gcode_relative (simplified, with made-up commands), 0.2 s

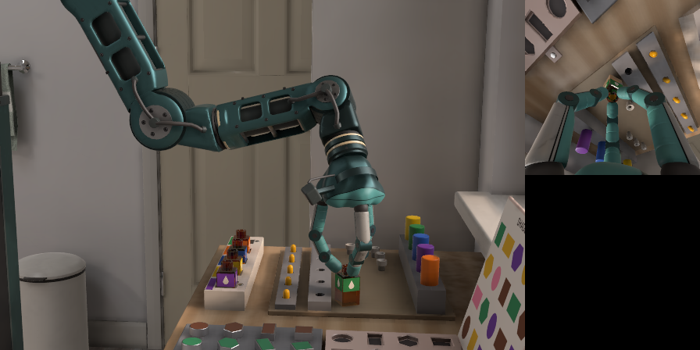R 520 -106 71, 0 0 -100, -38 93 0, 17, tips 0 -17 152, 15 9 152, -15 8 152. Base. Camera 471 -1232 422, -7 98 -19, 100 7 0

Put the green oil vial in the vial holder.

G91 G1 X0.0 Y0.0 Z0.0 A0.0 B0.0 C0.0 S0.6
M100 (thumb) 0.0 -1.2 0.1
M100 (index) 0.6 -0.4 -0.8
M100 (middle) -0.7 0.7 -0.7
